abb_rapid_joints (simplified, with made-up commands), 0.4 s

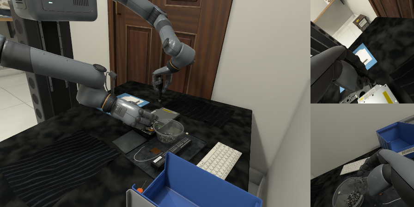R joints 37 44 -73 97 152 32 -17, 552 0 627, 30 81 -50, 94 -35 1, 8, tips 17 29 123, 25 63 125, 6 44 75, -13 40 66. L joints 38 52 -59 95 88 -104 -138, 420 257 622, -3 -3 -100, 100 -7 -2, 8, tips 18 -34 123, 25 -58 124, 6 -58 124, -14 -43 56. Torso joints 527. Base. Camera 883 -468 960, -50 74 -44, 81 59 7
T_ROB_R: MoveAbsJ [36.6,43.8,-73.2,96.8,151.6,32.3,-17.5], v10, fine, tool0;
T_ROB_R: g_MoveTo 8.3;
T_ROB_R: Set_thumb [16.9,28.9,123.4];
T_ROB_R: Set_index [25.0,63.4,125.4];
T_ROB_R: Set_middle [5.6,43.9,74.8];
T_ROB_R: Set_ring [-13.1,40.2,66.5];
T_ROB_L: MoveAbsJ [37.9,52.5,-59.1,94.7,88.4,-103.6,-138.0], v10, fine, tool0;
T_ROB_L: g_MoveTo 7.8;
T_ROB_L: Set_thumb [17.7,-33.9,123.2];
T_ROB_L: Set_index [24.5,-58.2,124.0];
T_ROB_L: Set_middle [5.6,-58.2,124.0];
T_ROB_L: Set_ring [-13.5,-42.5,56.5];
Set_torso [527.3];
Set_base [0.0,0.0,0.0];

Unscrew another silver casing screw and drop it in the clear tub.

T_ROB_R: MoveAbsJ [36.6,43.9,-73.2,96.9,151.5,32.2,-17.4], v10, fine, tool0;
T_ROB_R: Set_thumb [16.2,29.6,124.1];
T_ROB_R: Set_index [24.8,63.5,125.4];
T_ROB_R: Set_middle [5.6,43.9,74.3];
T_ROB_R: Set_ring [-13.2,40.2,66.1];
T_ROB_L: MoveAbsJ [38.0,51.8,-59.3,93.6,88.1,-103.3,-138.2], v20, fine, tool0;
T_ROB_L: g_MoveTo 0.0;
T_ROB_L: Set_thumb [21.7,-69.9,105.2];
T_ROB_L: Set_index [23.5,-38.6,114.9];
T_ROB_L: Set_middle [5.6,-39.6,113.3];
T_ROB_L: Set_ring [-13.4,-42.4,56.6];
Set_base [0.0,0.1,0.0];
